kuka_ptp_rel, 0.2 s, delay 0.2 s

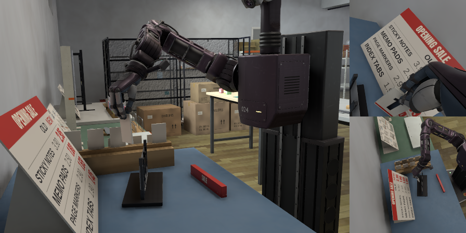R joints 128 35 -122 111 79 -50 71, 524 -56 212, 4 8 -100, 97 22 6, 0, tips 13 35 104, 20 45 105, 5 45 105, -8 34 48, -18 35 43. Torso joints 621. Base. Camera 827 753 355, -48 -86 -17, -87 50 -3

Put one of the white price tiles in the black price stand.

PTP_REL {A1 0.38, A2 -5.10, A3 0.44, A4 -1.06, A5 -0.23, A6 -5.39, A7 10.69}
